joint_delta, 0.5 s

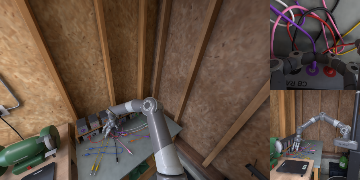R joints 4 60 47 86 -69 56 -76, 653 301 40, 13 9 -99, -51 86 1, 0, tips 0 -13 159, 30 95 176, 0 9 161, -30 95 176. Torso joints 752. Base. Camera 29 145 847, 86 -9 -49, -11 -99 0

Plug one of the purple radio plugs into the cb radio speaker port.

R485517497454503517473500t500508495i500500500m500489494r500501500 B500500500
